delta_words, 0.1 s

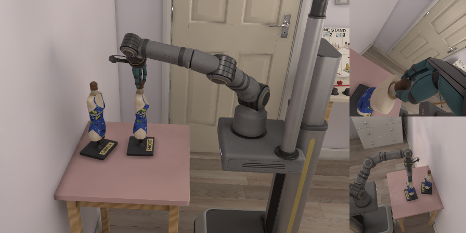R -117 588 1282, 0 100 0, 27 0 96, 21, tips 13 21 104, 20 54 106, 5 55 104. Base. Camera 1627, 1 50 87, 100 -3 0

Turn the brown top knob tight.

R right 1 near 1 ccw 1 close 14t500501500i500499500m500499500 B500500500
